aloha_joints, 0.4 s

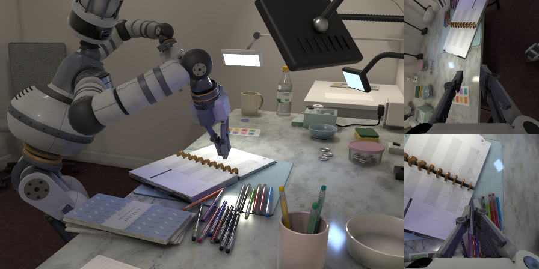R joints 128 109 105 92 -80 -98 119, 285 -582 114, 36 12 -92, 68 -71 17, 2. L joints 151 27 78 105 -48 -47 110, 385 -78 194, 3 -67 -75, -65 55 -52, 35. Torso joints 344. Camera -156 -1405 432, 41 87 -29, 91 -42 0
[2.635, 0.473, 1.369, 1.837, -0.833, -0.815, 1.927, 0.29, 2.240, 1.910, 1.834, 1.600, -1.393, -1.703, 2.082, 0.02, 0.344]

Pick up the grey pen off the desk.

[2.770, 0.227, 1.292, 1.928, -1.385, -0.630, 2.144, 0.29, 2.122, 1.770, 1.746, 1.549, -1.640, -1.615, 2.022, 0.05, 0.345]
